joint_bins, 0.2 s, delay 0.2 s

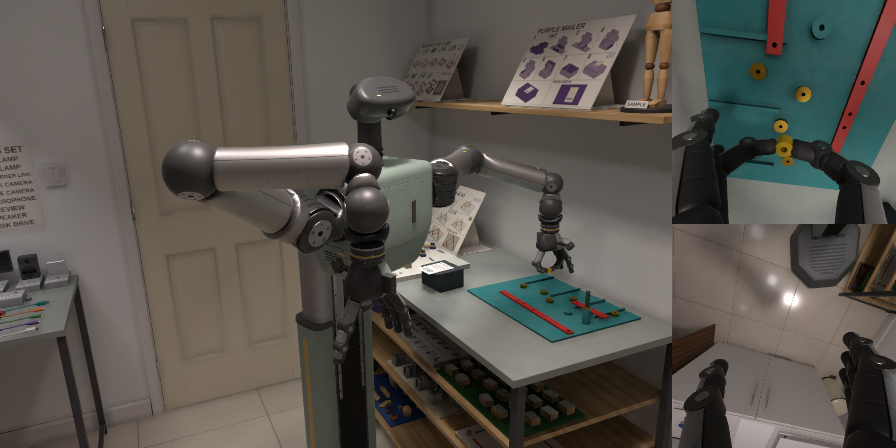R joints 163 61 -142 130 -85 33 55, 381 -349 349, 0 0 -100, 0 100 0, 126, tips 0 -75 145, 23 74 147, 0 74 147, -23 74 147. L joints 81 116 -101 87 -70 3 132, 169 734 101, 1 3 -100, -33 -94 -3, 11, tips 0 15 128, 23 -79 145, 0 -13 130, -23 -78 145. Torso joints 769. Base. Camera 990 -952 800, -72 64 -27, 67 74 -5

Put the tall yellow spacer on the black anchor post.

127 127 128 127 129 128 127 255 128 128 128 128 128 128 128 128 128 128 128 128 128 127 128 128 128 128 129 0 128 128 128 128 128 128 128 128 128 128 128 128 128 99 143 140
